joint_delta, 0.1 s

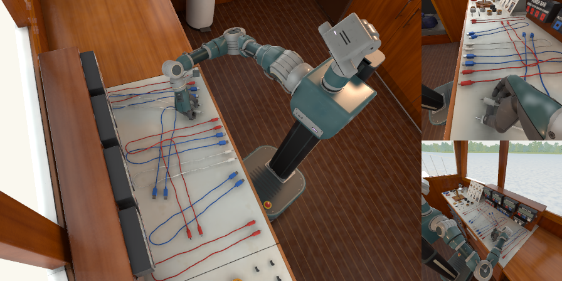R joints -27 62 28 101 103 -91 -31, 300 -376 829, -48 27 -83, 72 66 -21, 11, tips 18 28 106, 17 65 108, 6 43 75, -10 40 66, -22 39 60. Torso joints 646. Base. Camera 810 165 1985, -36 -30 -89, -75 65 8

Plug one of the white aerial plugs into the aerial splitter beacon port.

R505495486495494508492501t500500500i500500500m500500500r500500500l500500500 B500500500
